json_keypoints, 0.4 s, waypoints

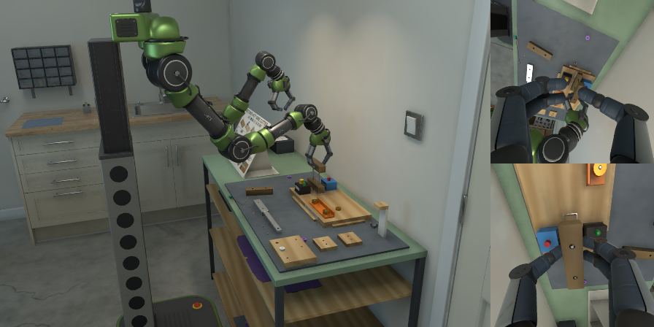R 692 -64 161, -3 0 -100, -100 0 3, 24, tips 0 -20 145, 12 21 147, -12 21 146. L 604 134 358, 3 -12 -99, 97 26 0, 15, tips 0 16 130, 12 -15 131, -12 -16 130. Base. Camera -47 -1613 778, 24 91 -34, 96 -27 -3
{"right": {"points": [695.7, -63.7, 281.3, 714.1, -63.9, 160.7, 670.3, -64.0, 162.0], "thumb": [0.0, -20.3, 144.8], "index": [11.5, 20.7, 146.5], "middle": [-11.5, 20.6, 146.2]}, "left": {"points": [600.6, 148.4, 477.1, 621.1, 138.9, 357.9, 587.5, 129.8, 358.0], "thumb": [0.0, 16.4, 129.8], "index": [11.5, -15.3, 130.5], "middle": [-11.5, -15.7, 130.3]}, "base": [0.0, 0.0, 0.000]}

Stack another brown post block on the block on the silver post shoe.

{"right": {"points": [695.6, -63.7, 246.3, 706.8, -63.9, 125.9, 677.6, -63.9, 126.7], "thumb": [0.0, 2.1, 135.5], "index": [11.5, 0.4, 139.2], "middle": [-11.5, 2.1, 138.6]}, "left": {"points": [600.9, 147.8, 477.1, 621.4, 138.6, 357.9, 587.2, 129.5, 358.0], "index": [11.5, -15.8, 130.4], "middle": [-11.5, -15.8, 130.3]}, "base": [0.0, -0.3, 0.000]}
